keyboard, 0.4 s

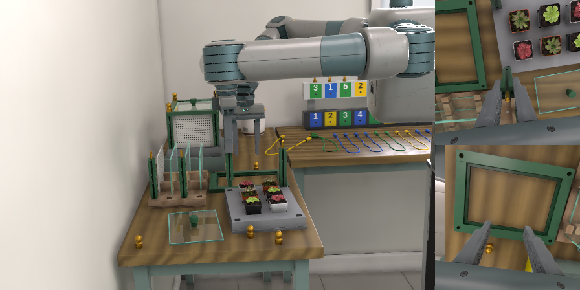R 78 487 1771, 0 100 0, -100 0 1, 60. L 14 416 1564, -1 100 0, 6 0 -100, 20. Base. Camera 586, -1 25 97, 100 5 0

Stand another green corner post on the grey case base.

L> f16 x20
